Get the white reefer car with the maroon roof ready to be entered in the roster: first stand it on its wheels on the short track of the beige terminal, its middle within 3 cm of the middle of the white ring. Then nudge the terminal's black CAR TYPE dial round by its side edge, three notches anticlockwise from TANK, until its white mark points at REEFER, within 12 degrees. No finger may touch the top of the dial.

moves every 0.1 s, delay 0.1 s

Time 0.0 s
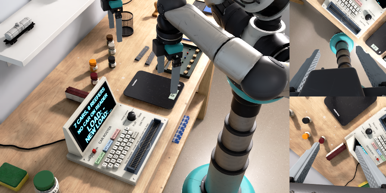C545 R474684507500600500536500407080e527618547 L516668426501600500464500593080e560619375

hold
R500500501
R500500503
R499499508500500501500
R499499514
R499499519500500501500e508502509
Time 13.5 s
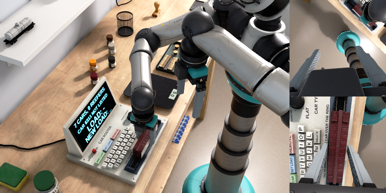C545 R501743433504599514591502459046e502681492 L529668404501600500464500593080e577625359

hold
hold
R500495500
R499488499
R499477499
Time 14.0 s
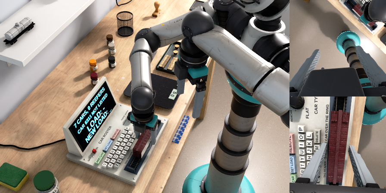C545 R501743433505599514591502459048e502681492 L529668404501600500464500593080e577625359

R499471502499501501460
R494477517497505501460
R490489533495509502460
R488501542494512502462
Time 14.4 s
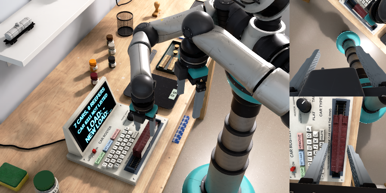C545 R500732436504599512590502456038e500676497 L529668404501600500464500593080e577625359

R487510543494513502500
R489518535495510503500
R492522527496507502500
R495518517498505501500
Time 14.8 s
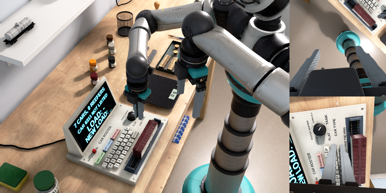C545 R494737454500600501580500440000e504679522 L529668404501600500464500593080e577625359

R497512509499503501500
R499506503
hold
R500500500
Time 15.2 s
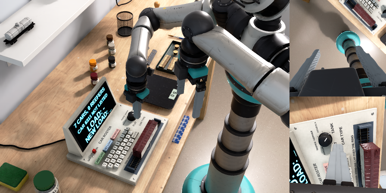C545 R493742458500600500578500437000e505680525 L529668404501600500464500593080e577625359

hold
R500501500
R500504500
R500508501501501500500
R499511501
R499513501
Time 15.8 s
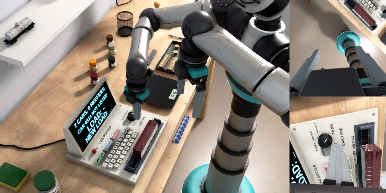C545 R493744458499600500577501437000e505681525 L529668404501600500464500593080e577625359

R498511501
R498507502
R498503501
R499501501
